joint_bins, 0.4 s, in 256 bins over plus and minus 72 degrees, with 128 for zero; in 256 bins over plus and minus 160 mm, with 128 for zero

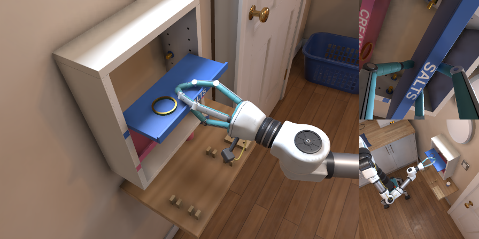R joints 2 42 -24 107 -65 -27 105, 663 -274 348, 99 5 9, -9 -4 99, 3, tips 0 -16 198, 4 2 199, -2 2 200. Torso joints 434. Base. Camera 326 82 759, 49 -49 -72, -77 -62 -10

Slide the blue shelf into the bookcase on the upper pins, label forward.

143 122 123 113 129 133 128 75 128 128 128 128 128 128 128 128 128 128 128 128 128
